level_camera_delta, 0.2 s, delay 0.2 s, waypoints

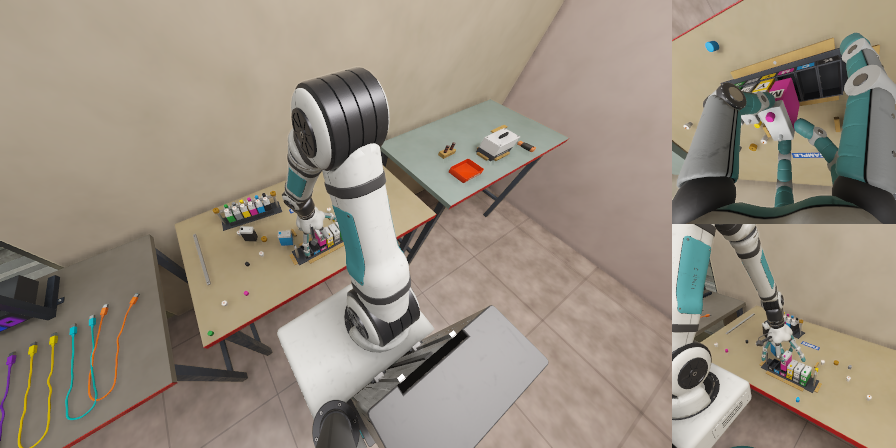R -72 741 485, 17 98 12, -75 5 66, 41, tips 0 -30 146, 89 -29 145, 12 17 142, -20 29 147, -89 -29 145. Base. Camera 861, 0 82 58, 100 0 0

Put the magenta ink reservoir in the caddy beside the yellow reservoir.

R500528500500501499486t500511495i500500500m500500500r507484494l499500500 B499500500
